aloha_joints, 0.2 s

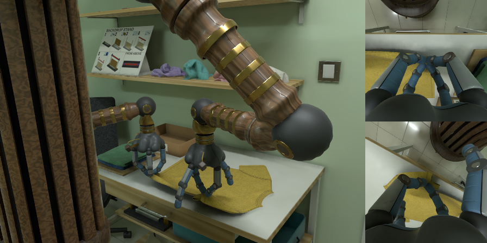R joints 84 49 -137 128 31 -88 -11, 346 -196 94, 0 0 -100, 26 96 0, 0, tips 0 -10 174, 116 0 177, 0 8 173, -116 0 177. L joints -78 -21 44 115 15 -99 -7, 415 127 55, 0 0 -100, -70 71 0, 5, tips 0 12 175, 13 0 174, 1 -12 174, -13 0 174. Torso joints 524. Base. Camera -436 -726 617, 75 59 -28, 61 -79 -4
[-1.364, -0.365, 0.772, 2.002, 0.255, -1.727, -0.125, 0.03, 0.000, 0.012, 0.175, 0.013, 0.000, 0.174, 0.001, -0.012, 0.174, -0.013, 0.000, 0.174, 1.465, 0.854, -2.390, 2.234, 0.539, -1.544, -0.197, 0.00, 0.000, -0.010, 0.174, 0.116, 0.000, 0.177, 0.000, 0.008, 0.173, -0.116, 0.000, 0.177, 0.524, 0.000, 0.000, 0.000]

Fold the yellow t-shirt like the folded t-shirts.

[-1.366, -0.357, 0.787, 2.000, 0.251, -1.735, -0.137, 0.00, 0.000, -0.002, 0.165, -0.011, 0.000, 0.157, 0.000, 0.010, 0.159, 0.009, 0.000, 0.158, 1.446, 0.841, -2.331, 2.237, 0.568, -1.582, -0.215, 0.00, 0.000, 0.003, 0.165, 0.116, 0.000, 0.177, 0.000, -0.013, 0.158, -0.115, 0.000, 0.177, 0.524, 0.000, 0.000, -0.001]
